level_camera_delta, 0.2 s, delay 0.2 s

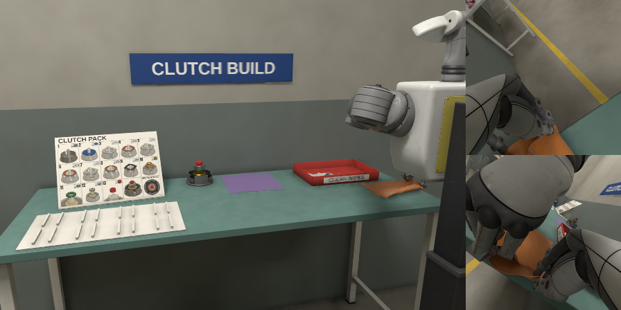R 841 537 1650, -30 95 -8, -92 -31 -23, 0, tips 17 42 134, 25 58 135, 7 57 134, -11 46 61. L 870 535 1554, -26 97 -1, -94 -26 -23, 0, tips 17 -43 136, 26 -50 134, 7 -51 136, -11 -46 60. Base. Camera 564, 0 25 97, 100 0 0

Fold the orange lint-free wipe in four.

R502503500500500500510t498492500i500511500m500511501r500499505 L503502501500500498502t499506498i501486502m500485500r500502505 B500500500
